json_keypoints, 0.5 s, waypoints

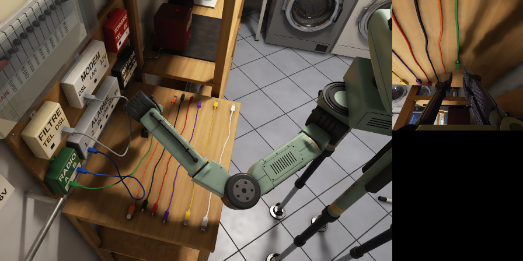R 795 -8 60, 6 -57 -82, 99 10 0, 23. Base. Camera 540 638 873, 9 -60 -79, -97 -22 6
{"arm": {"points": [788.2, 60.7, 158.2, 773.8, -10.1, 60.0, 816.5, -5.7, 59.9]}, "base": [0.0, 0.0, 0.000]}

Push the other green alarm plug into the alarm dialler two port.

{"arm": {"points": [790.3, 53.7, 129.8, 775.4, -16.9, 31.6, 818.2, -12.8, 31.6]}, "base": [-0.1, 0.1, 0.000]}
